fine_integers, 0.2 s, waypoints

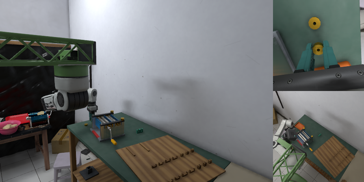R 681 423 45, 0 0 -100, 21 98 0, 23. Base. Camera -2 -701 569, 72 67 -21, 69 -73 4
68103,42282,4531,3384,31192,-48,2315,0,0,0

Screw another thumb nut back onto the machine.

67623,40744,9191,1200,31351,-46,0,5,-3,1
